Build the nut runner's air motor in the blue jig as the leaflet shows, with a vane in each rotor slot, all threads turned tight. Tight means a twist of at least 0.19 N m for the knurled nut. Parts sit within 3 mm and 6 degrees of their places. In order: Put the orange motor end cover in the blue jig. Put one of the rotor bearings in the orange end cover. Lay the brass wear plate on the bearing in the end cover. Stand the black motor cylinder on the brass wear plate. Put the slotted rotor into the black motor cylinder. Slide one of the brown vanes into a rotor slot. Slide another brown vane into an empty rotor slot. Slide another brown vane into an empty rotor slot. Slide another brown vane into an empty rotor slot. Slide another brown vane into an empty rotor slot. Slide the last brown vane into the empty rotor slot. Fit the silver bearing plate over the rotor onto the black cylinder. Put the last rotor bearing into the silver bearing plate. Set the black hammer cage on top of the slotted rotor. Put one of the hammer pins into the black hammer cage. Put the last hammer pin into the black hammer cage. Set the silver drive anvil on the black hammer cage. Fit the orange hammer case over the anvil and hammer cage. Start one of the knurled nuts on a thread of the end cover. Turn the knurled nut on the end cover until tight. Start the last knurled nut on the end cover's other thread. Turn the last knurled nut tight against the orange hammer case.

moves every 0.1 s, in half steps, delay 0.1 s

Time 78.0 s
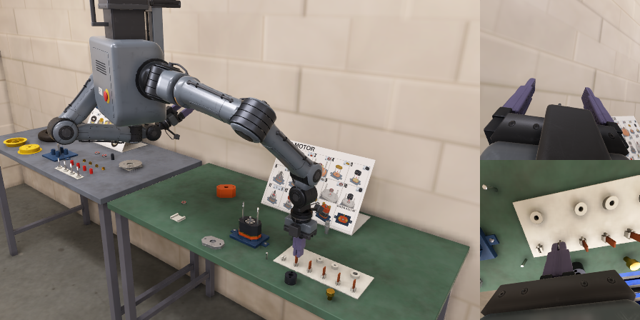C520 R554681530500600500578500438003e512560497 L448592692573449545552500415094e335605616

R475420524502550501500
R464420534499570502500
R458426540499582502500
R456432546500588500500
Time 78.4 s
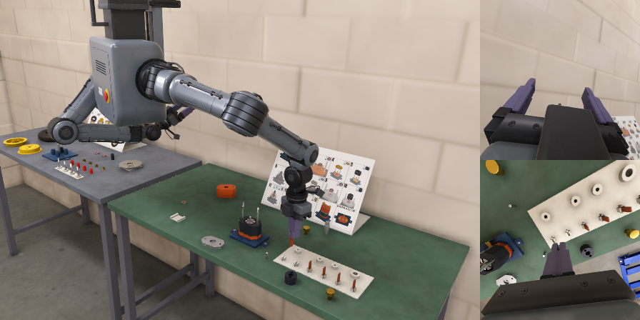C520 R548665535500600500552500415003e506555490 L448592692573449545552500415094e335605616

R453440543499590502500
R453448543499590502500
R454456545499588502500
R454462545499588502500
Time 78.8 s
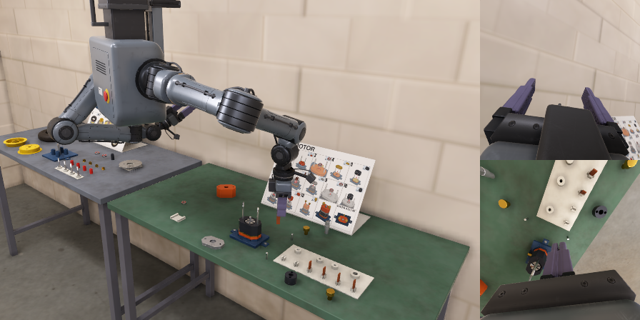C520 R538651544500600500487500401003e503552487 L448592692573449545552500415094e335605616

R454468545502590501500
R455476543500590500500
R453486543499588502500e522498517
R457498544499588502500e525500522
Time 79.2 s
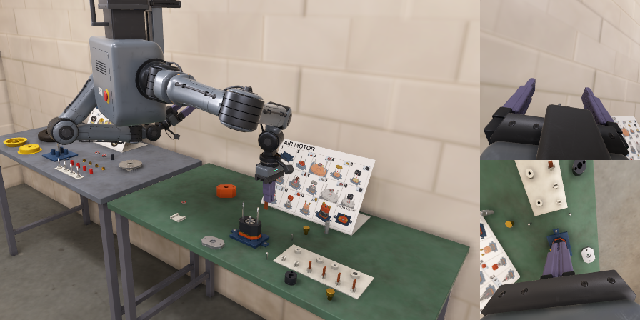C520 R527644553500600500428500431003e505552489 L448592692573449545552500415094e335605616

R460512541500586500500e527504524
R459536536500576500500
R466556532502564501500
R475570522502546501500
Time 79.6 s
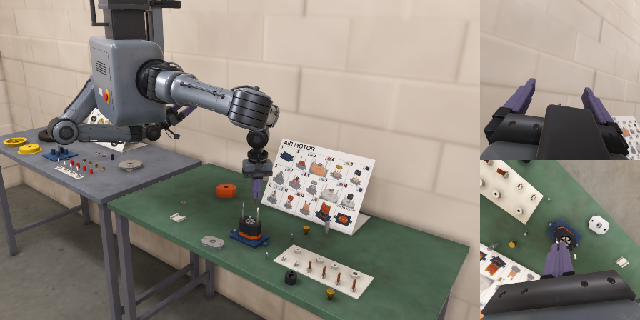C520 R518647562500600500401500487003e510553495 L448592692573449545552500415094e335605616

R486572513500526500500
R495556505500512500500
R499534502502506501500
R500516500
